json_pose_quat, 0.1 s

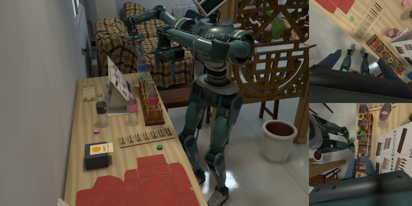R 290 -378 346, -1 41 -91, 97 -23 -11, 25. L 413 25 380, 0 0 -100, 0 -100 0, 110. Base. Camera 1314 1127 971, -52 -70 -48, -79 62 -4
{"right": {"position": [0.290, -0.378, 0.346], "rotation": [0.170, -0.773, -0.598, -0.124], "gripper": 0.025}, "left": {"position": [0.413, 0.025, 0.380], "rotation": [0.000, 1.000, 0.001, 0.000], "gripper": 0.110}, "base": [0.000, 0.000, 0.000]}

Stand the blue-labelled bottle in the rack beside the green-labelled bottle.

{"right": {"position": [0.283, -0.331, 0.345], "rotation": [0.192, -0.689, -0.676, -0.177], "gripper": 0.020}}
